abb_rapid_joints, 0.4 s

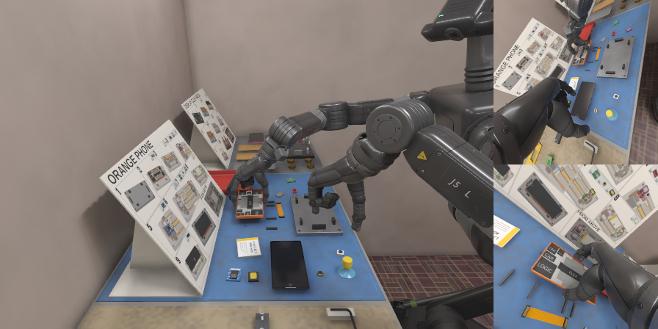R joints 93 4 -84 74 50 -73 59, 613 86 36, 0 0 -100, 97 22 0, 71, tips 15 4 124, 23 90 126, 7 90 126, -10 41 57, -21 40 52. L joints 15 79 23 127 96 -83 4, 381 335 152, 0 0 -100, -83 55 0, 49, tips 15 -3 124, 15 -90 125, 6 -44 74, -10 -40 66, -21 -39 60. Torso joints 182. Base. Camera 399 875 470, 25 -90 -37, -97 -25 -5
T_ROB_R: MoveAbsJ [92.9,4.3,-83.7,73.6,50.5,-73.2,59.5], vmax, fine, tool0;
T_ROB_R: g_MoveTo 71.1;
T_ROB_R: Set_thumb [15.4,4.3,124.5];
T_ROB_R: Set_index [23.4,90.5,125.7];
T_ROB_R: Set_middle [6.7,90.4,125.5];
T_ROB_R: Set_ring [-9.6,41.1,56.9];
T_ROB_R: Set_little [-21.4,40.4,52.1];
T_ROB_L: MoveAbsJ [15.3,79.0,22.8,127.0,96.2,-82.7,3.6], vmax, fine, tool0;
T_ROB_L: g_MoveTo 48.8;
T_ROB_L: Set_thumb [15.3,-3.0,124.1];
T_ROB_L: Set_index [15.2,-90.1,125.4];
T_ROB_L: Set_middle [6.0,-43.5,74.4];
T_ROB_L: Set_ring [-9.9,-39.8,66.2];
T_ROB_L: Set_little [-21.4,-39.2,59.6];
Set_torso [181.7];
Set_base [0.0,0.0,0.0];

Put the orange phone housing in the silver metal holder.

T_ROB_R: MoveAbsJ [93.7,8.5,-84.0,96.9,48.8,-86.0,74.8], vmax, fine, tool0;
T_ROB_R: g_MoveTo 56.0;
T_ROB_R: Set_thumb [16.4,21.3,123.5];
T_ROB_R: Set_index [22.7,83.2,126.2];
T_ROB_R: Set_middle [6.6,81.3,125.0];
T_ROB_R: Set_ring [-10.1,43.5,55.7];
T_ROB_R: Set_little [-21.6,41.9,50.7];
T_ROB_L: MoveAbsJ [15.3,79.1,22.8,126.9,96.3,-82.6,3.6], vmax, fine, tool0;
T_ROB_L: g_MoveTo 49.0;
T_ROB_L: Set_thumb [15.3,-3.1,124.1];
T_ROB_L: Set_index [15.3,-90.3,125.0];
T_ROB_L: Set_middle [6.0,-43.8,74.7];
T_ROB_L: Set_little [-21.2,-39.3,59.6];
